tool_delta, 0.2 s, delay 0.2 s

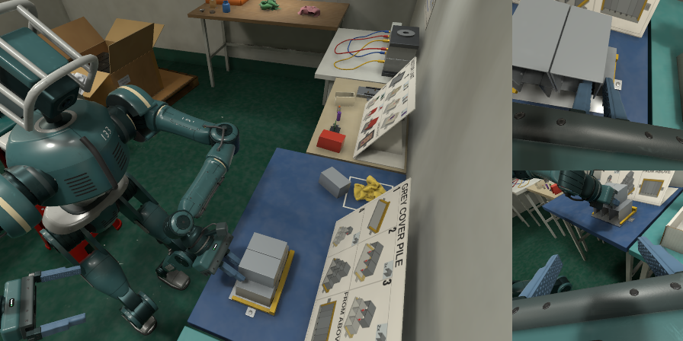R -411 625 278, 83 35 43, 47 -1 -88, 110. L -67 733 375, 70 66 -27, -36 0 -93, 17. Base. Camera 826, -3 70 72, 100 4 0

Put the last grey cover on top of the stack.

L499499461500499500500 B500500500
